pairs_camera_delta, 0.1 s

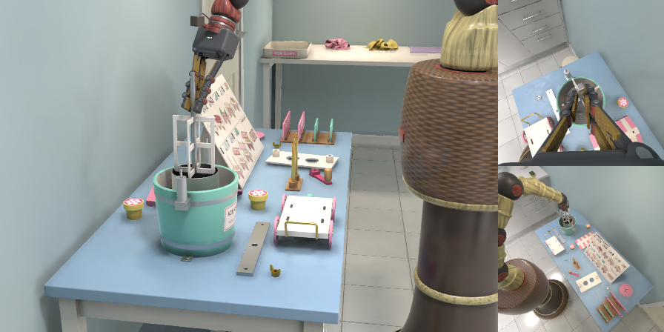R -122 -140 1398, -31 94 -11, -81 -21 54, 11. Base. Camera 662, 0 -95 -33

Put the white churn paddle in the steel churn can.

position x=-1 y=-1 z=+0 rotation rx=+0.0 ry=+0.2 rz=-0.5 grip=-11 | base forward=+0 left=+0 turn_left=+0.0
